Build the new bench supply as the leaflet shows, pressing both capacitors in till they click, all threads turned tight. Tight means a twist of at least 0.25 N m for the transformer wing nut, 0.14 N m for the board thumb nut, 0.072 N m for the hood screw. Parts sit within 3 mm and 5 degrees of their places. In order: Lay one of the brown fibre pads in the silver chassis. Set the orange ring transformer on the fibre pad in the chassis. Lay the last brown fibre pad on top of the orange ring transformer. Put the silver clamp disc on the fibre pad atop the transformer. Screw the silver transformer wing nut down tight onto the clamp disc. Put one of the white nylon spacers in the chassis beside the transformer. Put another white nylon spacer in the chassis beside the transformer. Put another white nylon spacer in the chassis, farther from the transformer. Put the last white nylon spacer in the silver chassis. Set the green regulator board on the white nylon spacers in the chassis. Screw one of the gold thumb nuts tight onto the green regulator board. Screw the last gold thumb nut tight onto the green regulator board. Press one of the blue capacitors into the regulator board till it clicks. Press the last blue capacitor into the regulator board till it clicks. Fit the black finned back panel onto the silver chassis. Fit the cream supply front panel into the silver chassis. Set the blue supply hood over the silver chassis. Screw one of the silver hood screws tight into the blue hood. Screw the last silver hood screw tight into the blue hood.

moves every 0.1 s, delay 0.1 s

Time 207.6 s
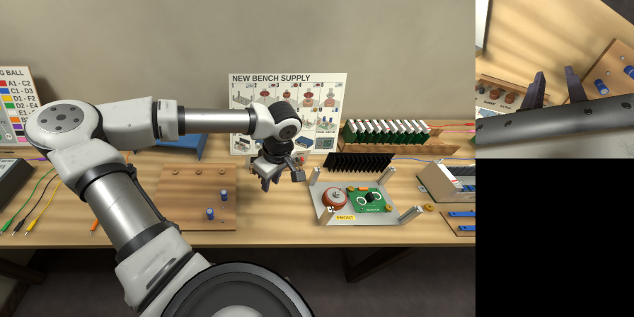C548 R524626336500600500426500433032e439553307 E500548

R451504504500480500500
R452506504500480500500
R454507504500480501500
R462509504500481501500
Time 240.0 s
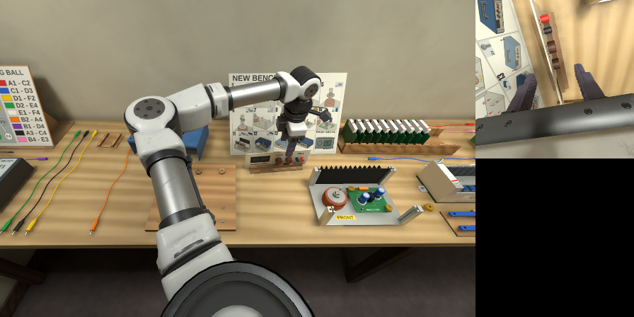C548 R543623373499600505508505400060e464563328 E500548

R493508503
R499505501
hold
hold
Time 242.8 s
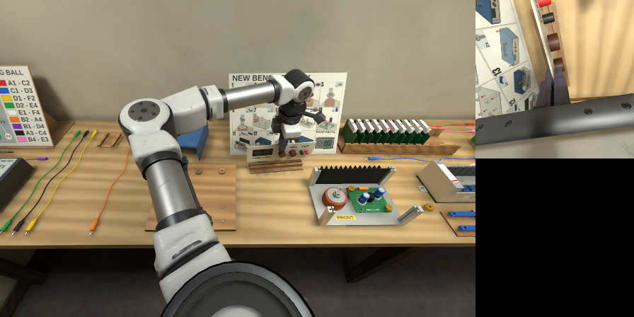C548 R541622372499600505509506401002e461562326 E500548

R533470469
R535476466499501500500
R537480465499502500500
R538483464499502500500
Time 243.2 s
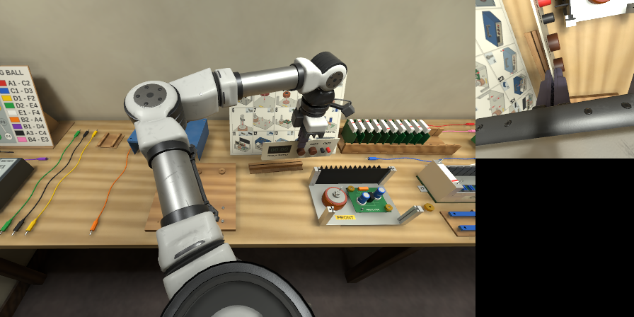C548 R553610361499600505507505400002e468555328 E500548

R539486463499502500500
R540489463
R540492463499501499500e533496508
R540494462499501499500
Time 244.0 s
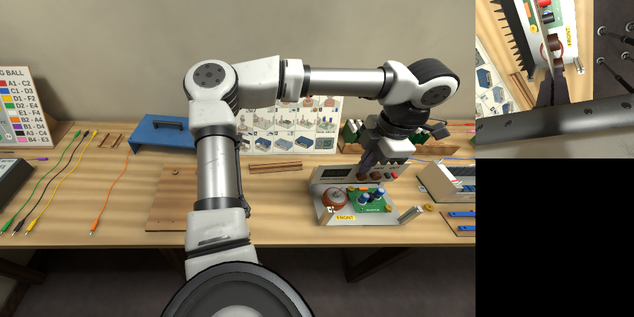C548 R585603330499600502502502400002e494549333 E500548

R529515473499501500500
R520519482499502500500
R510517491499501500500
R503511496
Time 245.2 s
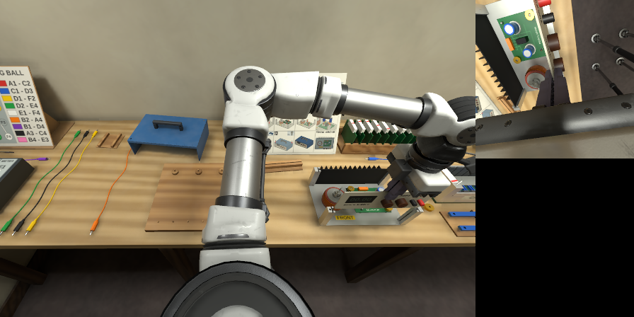C548 R598613318499600501500501400002e508552334 E500548

R500508499
R500508500
R500512500
R500517500
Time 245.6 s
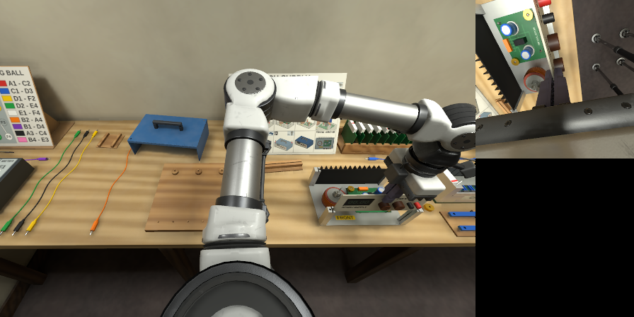C548 R598616318499600501500501400002e508553334 E500548

R500523500
R500527500
R500529500
R500527500
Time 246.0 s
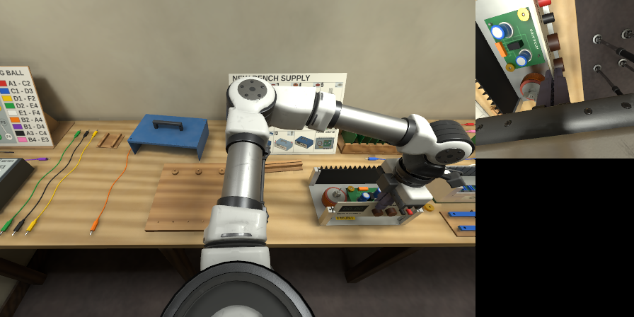C548 R598627318499600501500501400002e509559336 E500548

R500521500500500499500
R500515500
R500507500
R500502500
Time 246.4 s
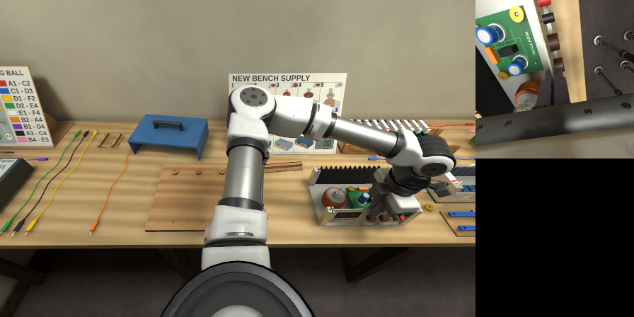C548 R598634318500600501500501400002e509562336 E500548

R500500500
hold
hold
R500500500500500500513
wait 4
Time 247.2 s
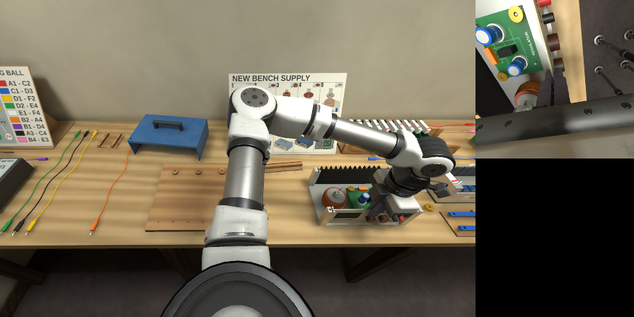C548 R598634318500600501500501400014e510562336 E500548

hold
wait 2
R500495500
R500489500
R500482500
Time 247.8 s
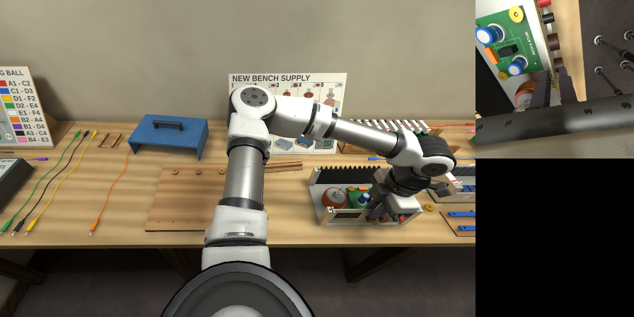C548 R598633318500600501500501400015e509562336 E500548

R497479501
R482479510
R465482519500501500540
R454486526500502500540
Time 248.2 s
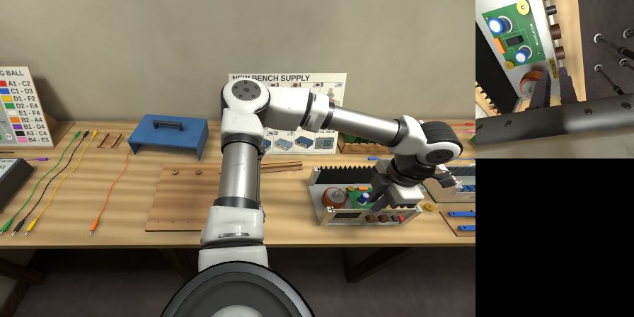C548 R593625321500600501500501400015e506558336 E500548

R450490527500502500540
R449492528500501500540
R448493528500501501537e447502489
R448493529
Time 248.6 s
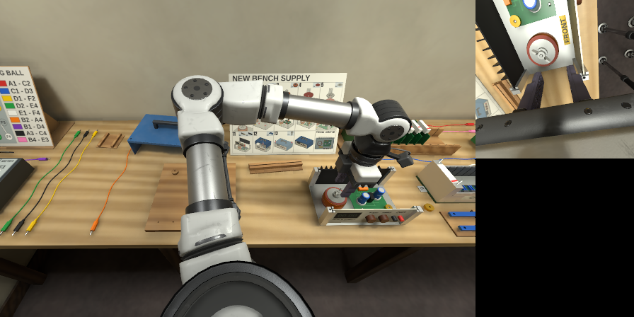C548 R573621332500600501498501400045e485556333 E500548

R448495529500501501500
R448495528500501500500
R448495528
R448495528500501500500
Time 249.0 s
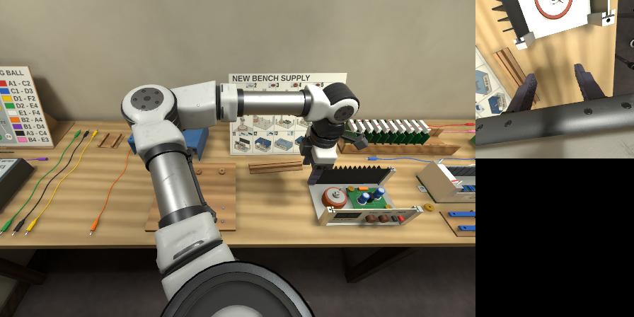C548 R550618345500600501496501400060e461557325 E500548

R448495529
R448495529500502501500
R448496529
R449496528
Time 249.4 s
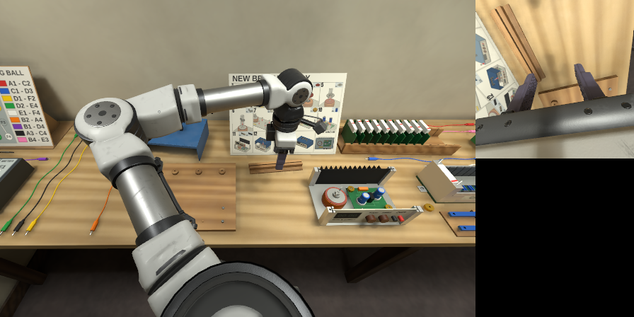C548 R529616357500600500494500400060e447558316 E500548

R449496528500501500500
R448496528
R448497528500501500500
R448497528500501501500
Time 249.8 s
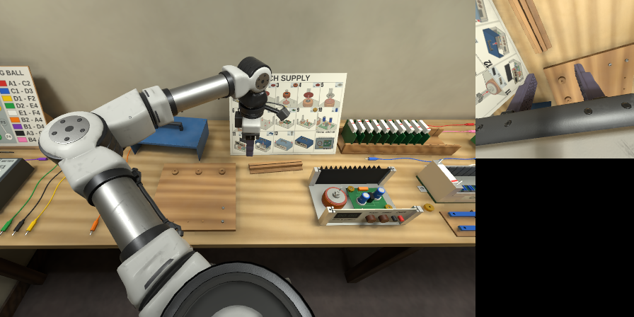C548 R510615367500600500493500400060e440559310 E500548

R448497529500501501500
R448498529500501501500
R448498529501501500500
R448498528501502500500
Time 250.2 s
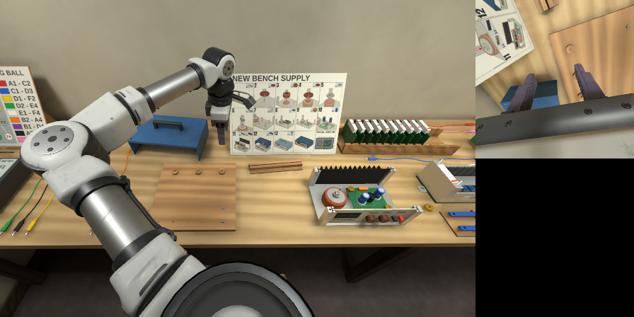C548 R490614378499600500492500400060e436560306 E500548

R448498528
R448499528
R448500529500501501500
R448501529
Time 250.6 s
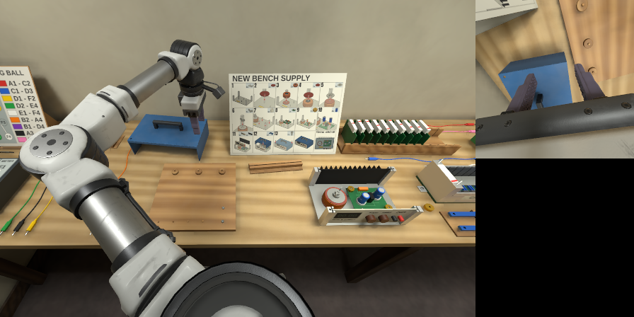C548 R468613390500600500490500401060e435562305 E500548

R449501529500501500500
R449503528500501500500
R451505528501502501500
R458508524
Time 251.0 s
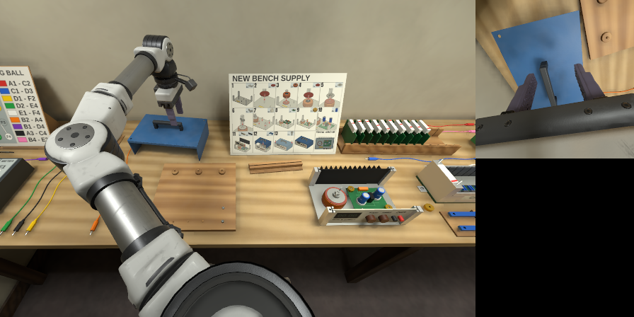C548 R448614401500600499488499401060e439563310 E500548

R468510518501501501500
R482510510
R494509505
hold
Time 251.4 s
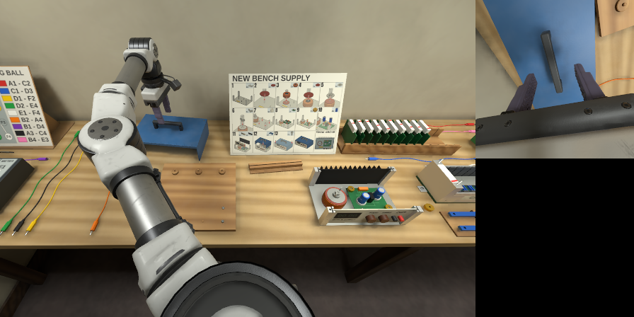C548 R436617407499600500487500401060e447566317 E500548

hold
R500500500500500500500
R500500500
hold
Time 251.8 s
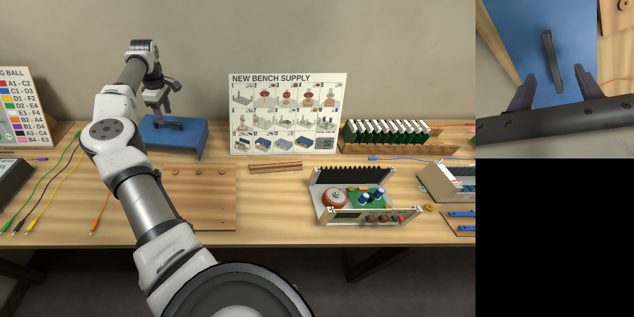C548 R436618408499600500487500401060e447567318 E500548

R501502500500500500472
R500505500
R500511500
R500518500
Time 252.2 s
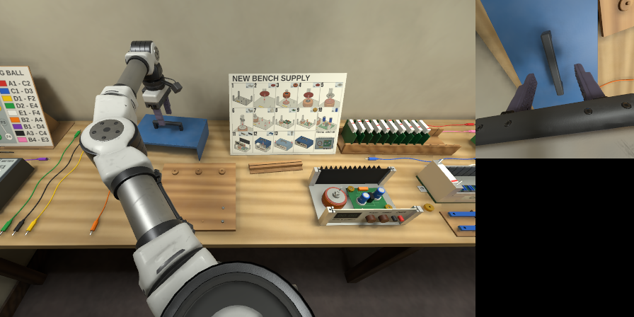C548 R436619408499600500487500401056e447567318 E500548

R500520500
R500518500
R500511500
R500506500
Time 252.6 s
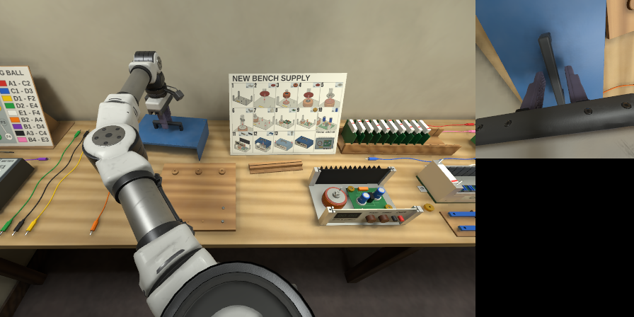C548 R437626408499600500487500401032e446570317 E500548

hold
hold
R500500500500500500468
hold
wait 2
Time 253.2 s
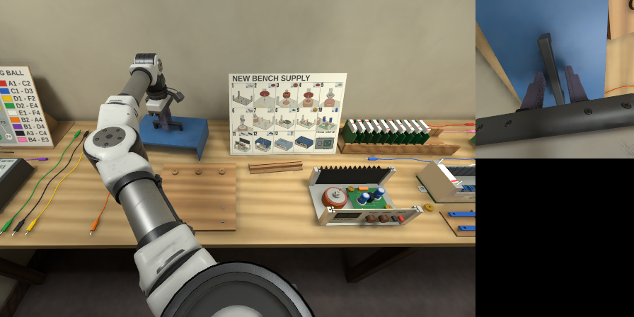C548 R436627408499600500487500401032e446571317 E500548

hold
hold
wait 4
R500492500
R501483499
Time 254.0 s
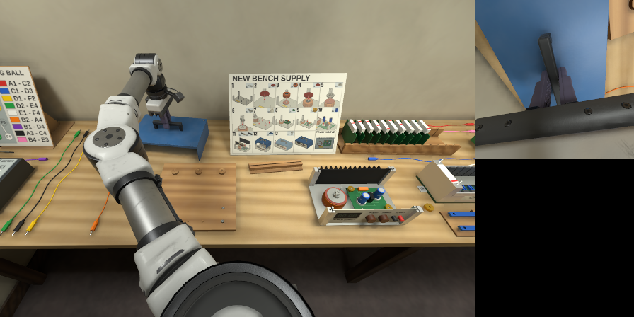C548 R436627408499600500487500401014e446571317 E500548

R504469493
R508459485
R515456473500499500500
R522461464500498500500
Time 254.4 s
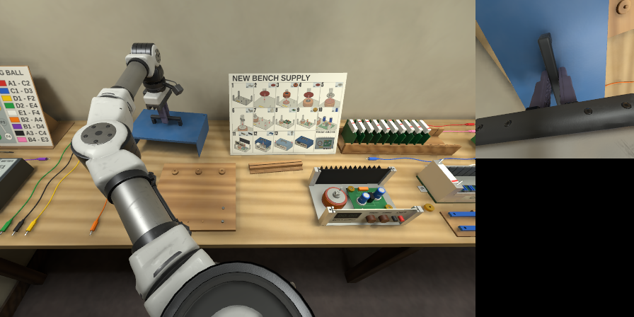C548 R438618405499600500487500401014e443566314 E500548

R530468459
R535473458
R539477459500499499500
R541481459
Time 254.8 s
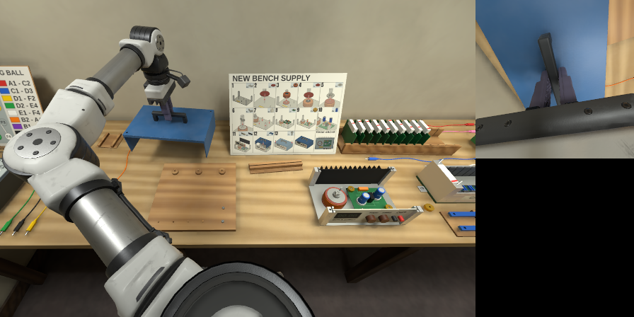C548 R449605390499600500489500401014e432558301 E500548

R543483461
R546485462500499500500e493493485
R548487464e496494490
R549488465e499492494
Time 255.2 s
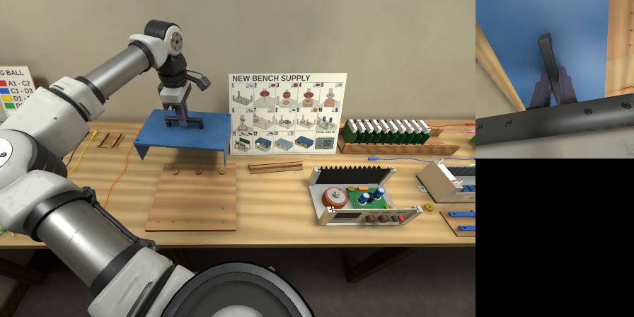C548 R468598372498600501491501400014e427553291 E500548

R550489468499499499500e503489499
R551490469e505488502
R553492470500499499500
R554493472
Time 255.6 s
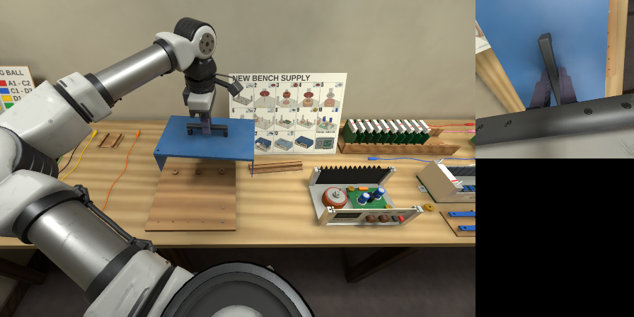C548 R485595360499600500492500400014e428550291 E500548

R555494473500499499500
R556494475
R557494477
R557495479500499500500
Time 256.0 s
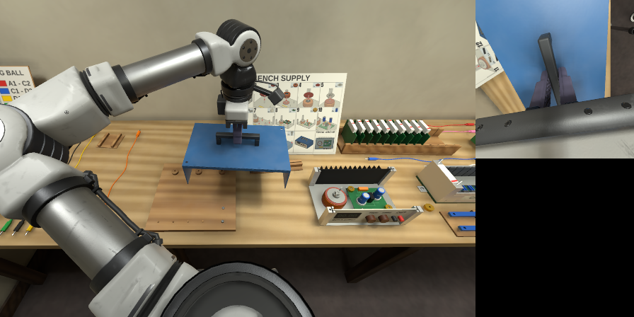C548 R506593349499600501494501400014e433545296 E500548

R557497480e529500533
R557497481500499500500e533504536
R558498483e537502535
R559498485500499499500e542503536
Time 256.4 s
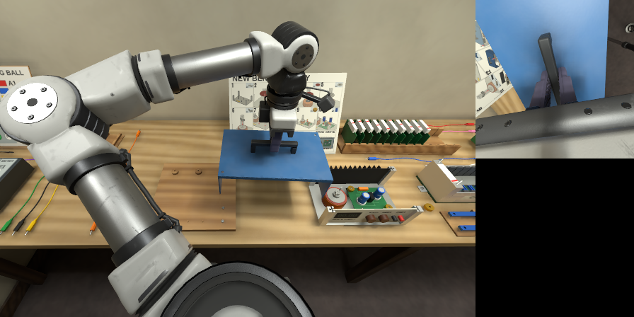C548 R532591340499600501496501400014e449542311 E500548

R559499486e546504535
R559500489500499499500
R559502492
R559502493500499500500e555503524
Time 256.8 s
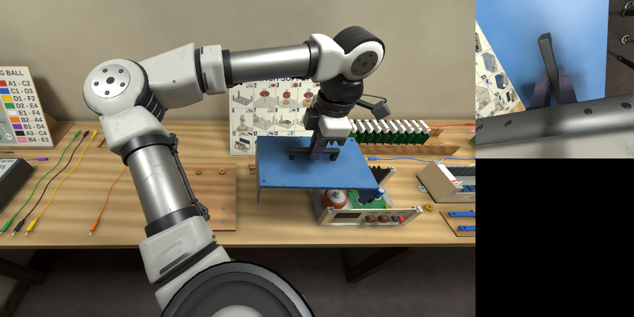C548 R553592335499600501497501400014e463543321 E500548

R559503496e558513525
R559505499500499500500e558512520
R559507503500499499500
R556509505
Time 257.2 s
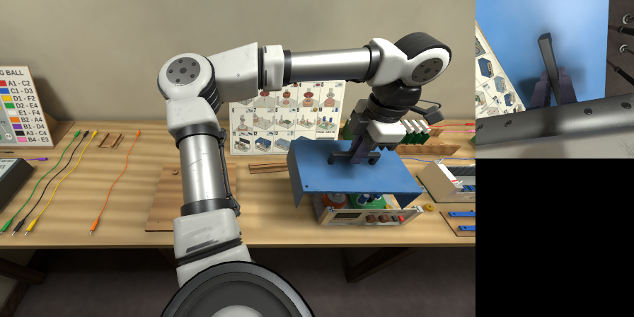C548 R577594333499600500499500400014e487545330 E500548

R547512507500499499500
R535515508
R519514506
R506509503
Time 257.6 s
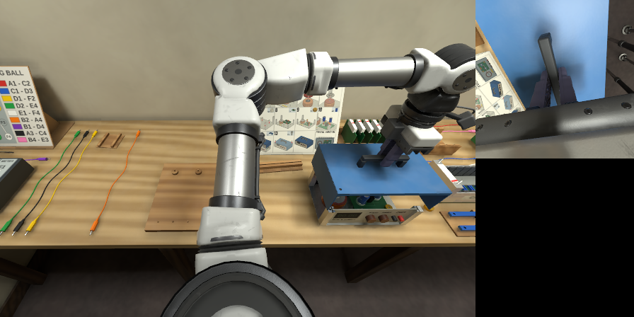C548 R596599335500600500500500400014e505548333 E500548

R499504501
hold
hold
hold
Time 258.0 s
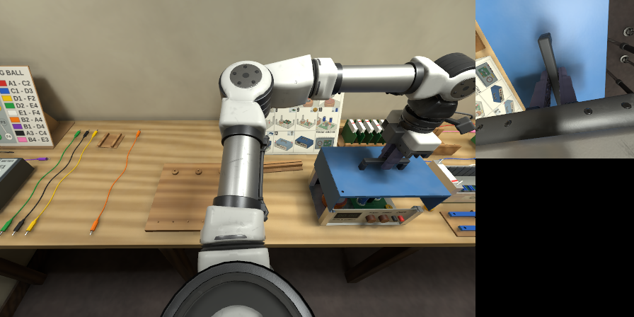C548 R598602336500600501500501400014e507550333 E500548

R500501500
R500503501
R500506501
R500507500
R499507499
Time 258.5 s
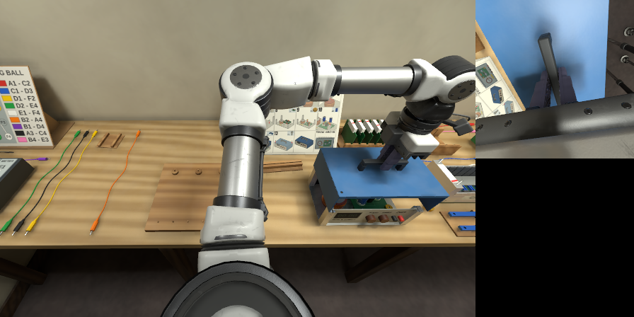C548 R598604336500600501500501400014e507551334 E500548

R499508500
R500511500
R500516500
R500522500
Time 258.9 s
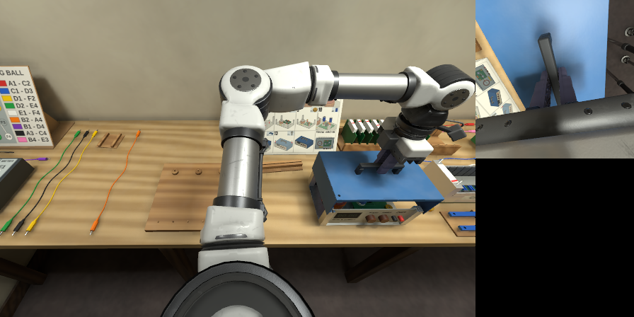C548 R598608336500600501500501400014e506552334 E500548

R500527500
R500526500
R500520499
R500513499
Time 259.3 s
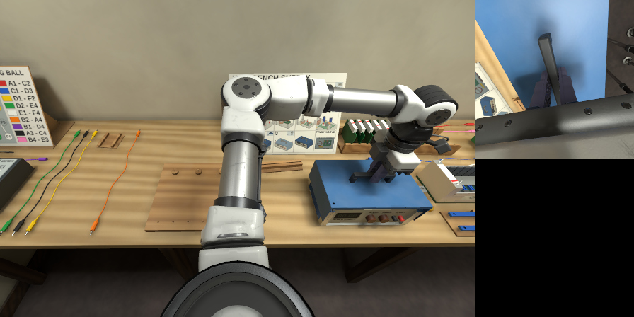C548 R598618336500600501500501400014e507557335 E500548

R500508499
R500506500
R500505500
R500503500
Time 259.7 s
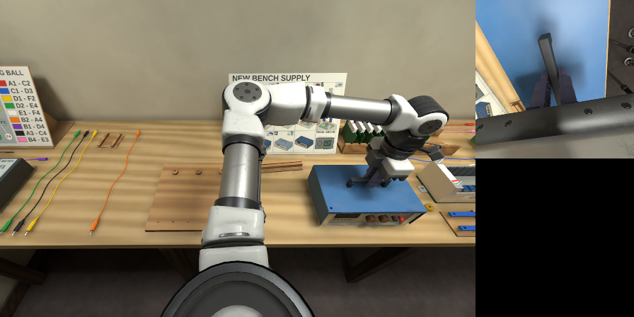C548 R598623336500600501500501400014e507559336 E500548

hold
hold
R500501500500499500514
hold
hold
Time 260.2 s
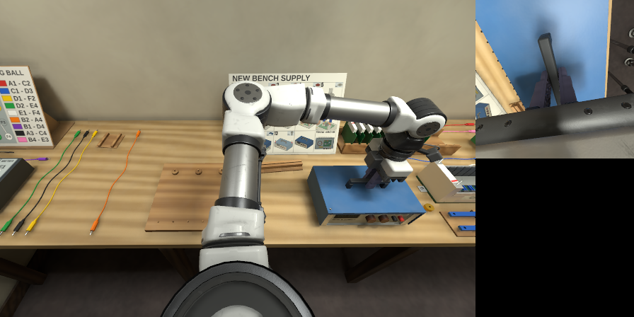C548 R598624336500600501500501400014e507560336 E500548

hold
hold
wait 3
R500495500
R500490500
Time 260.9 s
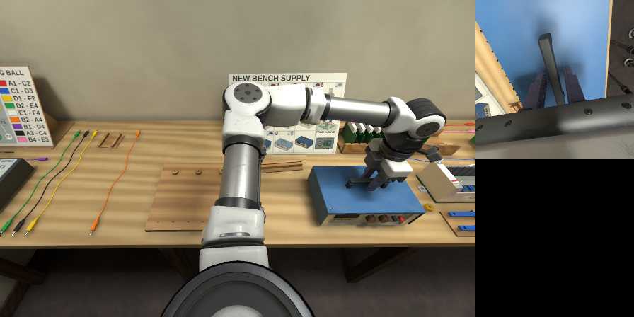C548 R598624336500600501501501400028e507560336 E500548

R500483500
R497480500500499501500
R486478499500492501500
R473479499500485500500
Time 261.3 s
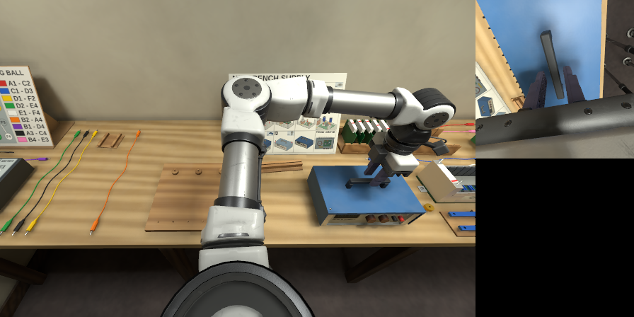C548 R597617336499600501502501400028e507557335 E500548

R461487498500480500500
R455496497500479500494
R452504497500479500500
R452507497500479500500
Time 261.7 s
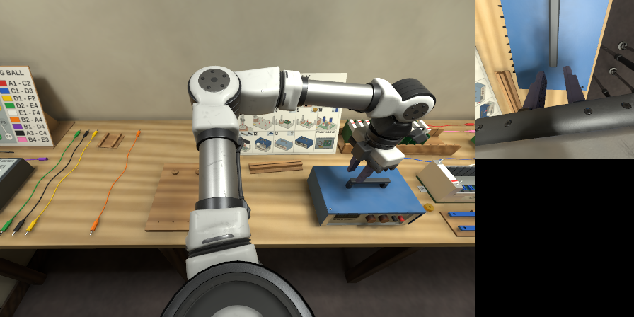C548 R581613335500600501529501404028e493552334 E500548

R452509497500479500500
R453511497499479500500
R453512497499480500500
R453513497499480501500
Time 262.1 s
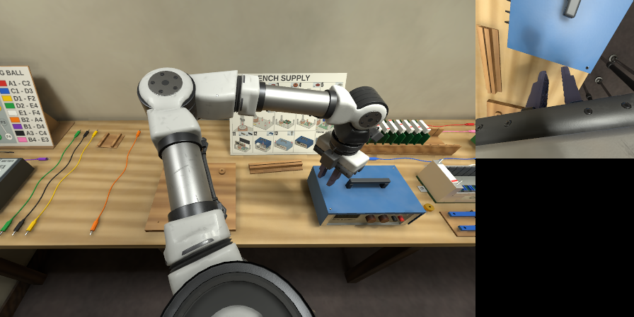C548 R562617334500600501555500417022e474550329 E500548

R453513497500479501500
R454514497500479500500e459504477
R454514497500479500500
R454515497500479500500
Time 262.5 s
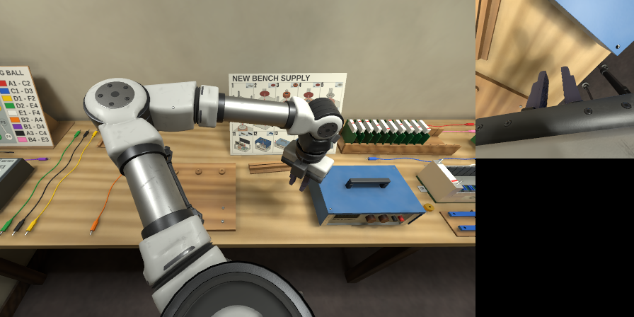C548 R541623333500600500579500439022e452551318 E500548

R454515497500479501500
R454515497500480501500
R454515497500480500500
R454515498500479500500
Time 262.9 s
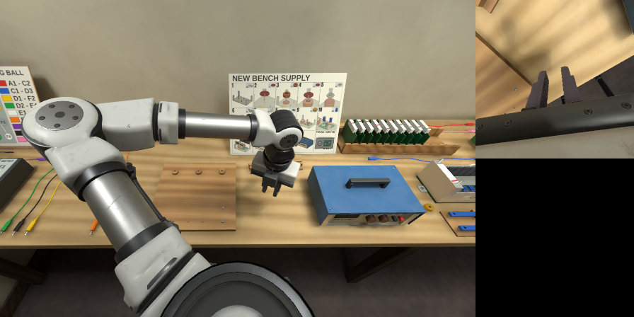C548 R524629332499600500592501461022e441552308 E500548

R454516497499479500500
R454515498500479500500
R455515497500480500500
R457514498500480501500
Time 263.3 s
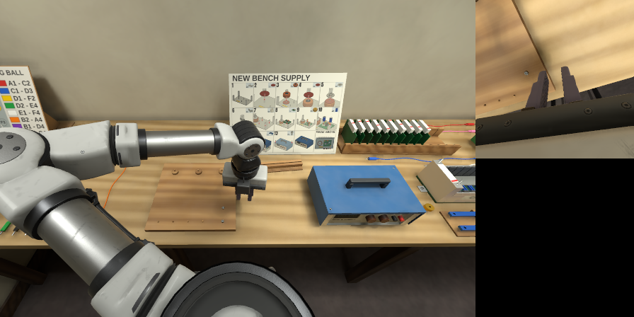C548 R506635331500600500599500489022e428553293 E500548

R464513498500479501500
R472512499500480501500
R485510499500487500500
R495508500
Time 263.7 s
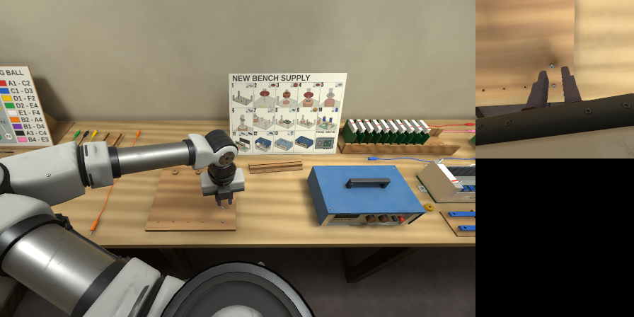C548 R492640330499600500599501517022e422554281 E500548

hold
R500501500
hold
hold
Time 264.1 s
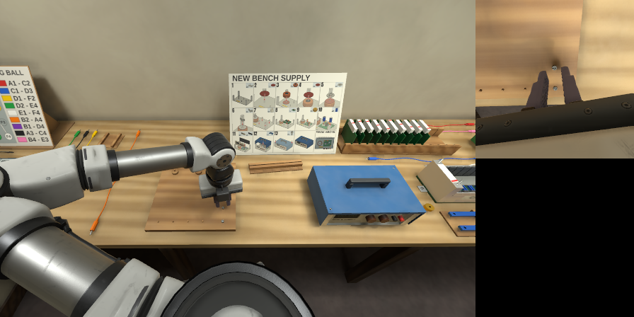C548 R492642330499600500598501519022e421555280 E500548

hold
R500506500e500506502
R500512500e500509504
R500516500e500511505
R500515500e501509505
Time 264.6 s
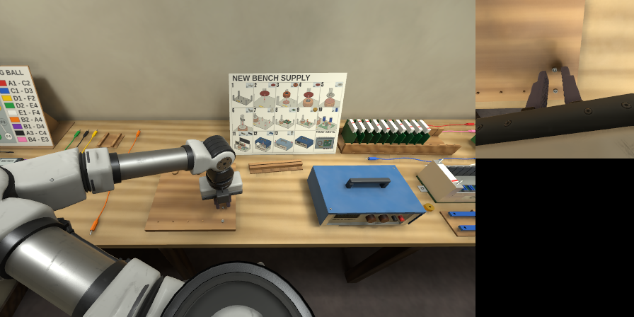C548 R492645330499600500598501519022e421557281 E500548

R500510500e500507503
hold
hold
R500500500500500500478
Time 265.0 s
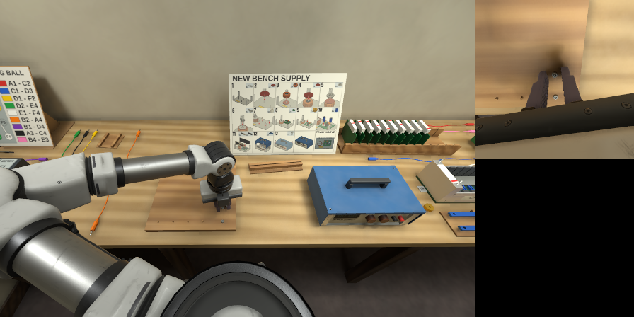C548 R492648330499600500598501519022e421560282 E500548

hold
hold
hold
hold
hold
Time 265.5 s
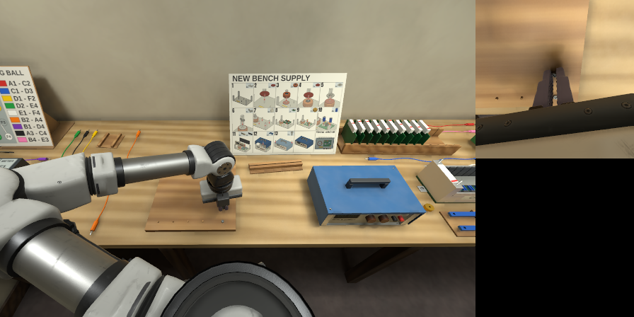C548 R492648330499600500598501519007e421560282 E500548

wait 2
R500496500
R500491500
R500486500
R504483499500499500500
